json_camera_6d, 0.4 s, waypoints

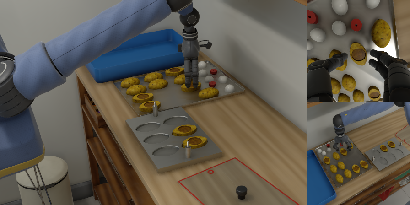R 154 -97 2092, 6 88 47, -4 48 -88, 62, tips 0 -43 177, 15 41 178, -15 41 178. Base. Camera 958, -6 -88 -47
{"arm": {"position": [0.154, -0.097, 2.092], "rotation": [0.997, -0.038, -0.063, -0.038, 0.475, -0.879], "gripper": 0.062, "thumb": [0.000, -0.043, 0.177], "index": [0.015, 0.041, 0.178], "middle": [-0.015, 0.041, 0.178]}, "base": [0.000, 0.000, 0.000]}

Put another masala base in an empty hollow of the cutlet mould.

{"arm": {"position": [0.154, -0.079, 2.102], "rotation": [0.997, -0.038, -0.063, -0.038, 0.476, -0.878], "gripper": 0.061, "thumb": [0.000, -0.043, 0.177], "index": [0.015, 0.041, 0.178], "middle": [-0.015, 0.042, 0.178]}, "base": [0.000, 0.000, 0.000]}
